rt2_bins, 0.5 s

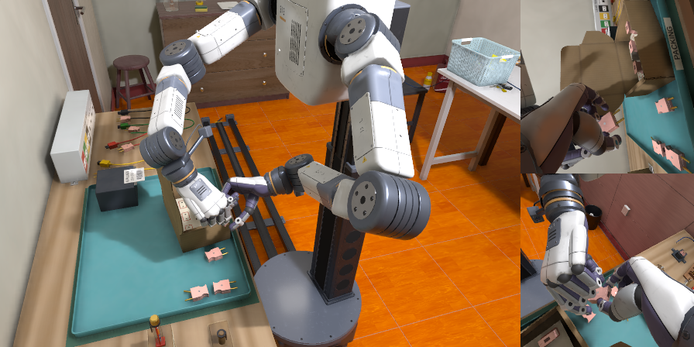R 388 194 163, -16 -25 -95, -49 86 -14, 7, tips 15 32 124, 16 63 125, 7 45 63, -10 43 56, -22 42 51. L 371 182 147, 74 31 -60, -48 86 -14, 32, tips 15 -14 124, 15 -79 125, 6 -43 74, -10 -40 64, -22 -39 57. Base. Camera 540 865 792, -29 -75 -59, -94 35 1

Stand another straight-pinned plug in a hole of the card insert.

0 133 112 129 139 107 110 255 128 128 128 128 128 128 128 128 128 128 128 128 128 128 128 99 141 124 77 154 128 182 128 128 128 128 129 128 128 128 128 128 128 129 128 128 129 128 128 128
